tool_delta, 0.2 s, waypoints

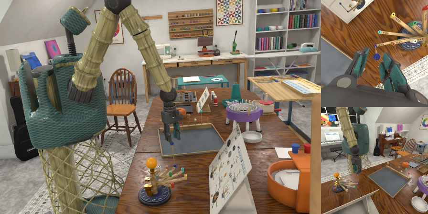R 19 585 1236, 3 100 0, -87 3 -49, 39. Base. Camera 1560, -2 32 95, 100 8 0

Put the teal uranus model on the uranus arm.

R483478488500500499500 B500500500
